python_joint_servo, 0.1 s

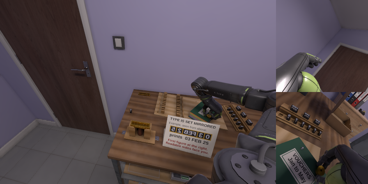R joints 73 92 -89 87 -109 106 -34, 244 -648 71, -1 0 -100, -88 -48 1, 20, tips 13 30 124, 24 64 125, 5 65 125, -10 40 60, -22 39 54. L joints 20 37 58 140 69 -71 78, 342 377 493, 75 -65 12, -57 -73 -38, 96, tips 15 12 123, 21 -106 124, 4 -106 125, -13 -107 122, -28 -104 102. Torso joints 439. Base. Head -33 36. Camera 95 -49 574, 68 -44 -59, -54 -84 0
right.servo_j([1.277, 1.604, -1.550, 1.517, -1.908, 1.847, -0.596])
right.gripper.move(0.020)
right.move_thumb(0.013, 0.030, 0.124)
right.move_index(0.024, 0.064, 0.125)
right.move_middle(0.005, 0.065, 0.125)
right.move_ring(-0.010, 0.040, 0.060)
right.move_little(-0.022, 0.039, 0.054)
left.servo_j([0.347, 0.647, 1.011, 2.450, 1.209, -1.233, 1.359])
left.gripper.move(0.096)
left.move_thumb(0.015, 0.012, 0.123)
left.move_index(0.021, -0.106, 0.124)
left.move_middle(0.004, -0.106, 0.125)
left.move_ring(-0.013, -0.107, 0.122)
left.move_little(-0.028, -0.104, 0.102)
torso.move(0.439)
base.move(0.000, 0.000, 0.000)
head.move(-0.575, 0.628)

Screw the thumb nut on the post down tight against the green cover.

right.servo_j([1.279, 1.727, -1.586, 1.736, -2.095, 1.664, -0.906])
right.gripper.move(0.026)
right.move_thumb(0.013, 0.026, 0.124)
right.move_index(0.024, 0.066, 0.125)
right.move_middle(0.005, 0.067, 0.126)
right.move_little(-0.021, 0.039, 0.054)
left.servo_j([0.347, 0.647, 1.011, 2.450, 1.209, -1.234, 1.360])
head.move(-0.572, 0.627)
